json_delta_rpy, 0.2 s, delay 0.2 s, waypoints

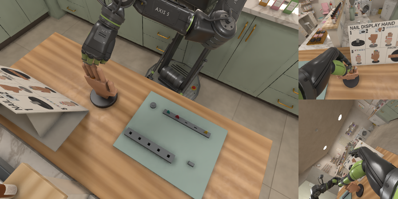R 520 -301 342, 32 93 17, 94 -33 5, 96, tips 15 -12 123, 21 106 124, 4 106 125, -13 107 122, -28 104 102. L 668 60 226, 23 -42 -88, -86 -51 1, 0, tips 16 -41 124, 17 -51 125, 7 -45 63, -10 -43 56, -22 -42 51. Base. Camera 806 458 643, -36 -33 -87, -69 72 1

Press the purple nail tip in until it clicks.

{"right": {"position": {"x": 1.9, "y": 0.5, "z": -0.7}, "rotation": {"roll": -0.1, "pitch": 0.0, "yaw": 0.0}}, "left": {"position": {"x": 0.3, "y": -0.1, "z": -8.4}, "rotation": {"roll": 0.7, "pitch": 0.3, "yaw": -0.2}, "grip": 0.01, "thumb": {"thumb_x": 3.4, "thumb_y": -28.1, "thumb_z": -14.6}, "index": {"index_x": 5.5, "index_y": 28.6, "index_z": -15.9}, "middle": {"middle_x": 0.0, "middle_y": -0.1, "middle_z": 0.0}, "ring": {"ring_x": -0.1, "ring_y": -0.4, "ring_z": -0.2}, "little": {"little_x": 0.8, "little_y": 1.3, "little_z": 1.2}}, "base": {"forward": -0.2, "left": 0.2, "turn_left": 0.0}}
